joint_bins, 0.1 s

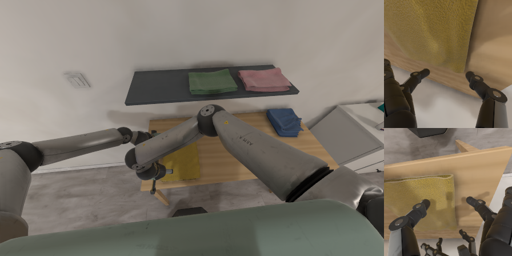R joints 76 -19 -115 83 -75 -26 109, 385 134 58, 27 -6 -96, 7 100 -4, 71, tips 0 -45 145, 23 102 129, 0 44 147, -23 103 129. L joints 66 43 -102 95 -24 -21 32, 592 120 57, 44 -37 -82, 15 93 -35, 71, tips 0 45 145, 23 -103 129, 0 -44 147, -23 -101 131. Torso joints 826. Base. Head -6 52. Camera 130 -4 765, 61 -7 -79, -10 -99 0

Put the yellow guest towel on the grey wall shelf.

131 133 129 134 128 132 134 150 128 128 128 128 128 128 128 128 128 128 128 128 129 128 130 131 122 125 136 149 128 128 128 128 128 128 128 128 128 128 128 128 128 128 128 128 128 128
